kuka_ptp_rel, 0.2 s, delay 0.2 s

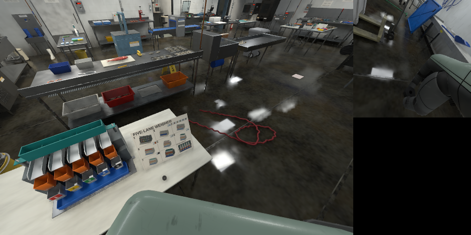R joints -44 24 101 32 -101 -46, 396 464 189, 0 0 -100, -22 97 0, 12, tips 20 33 149, 21 75 150, 9 54 76, -13 52 68. Torso joints 659. Base. Head -80 45. Camera 45 -79 881, 12 -70 -71, -98 -17 0

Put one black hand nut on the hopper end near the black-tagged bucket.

PTP_REL {A1 -0.16, A2 -0.02, A3 0.11, A4 -0.07, A5 0.00, A6 0.15}
GRIP(0.0)
SET_base({forward 12.4, left -0.1, turn_left -0.98})
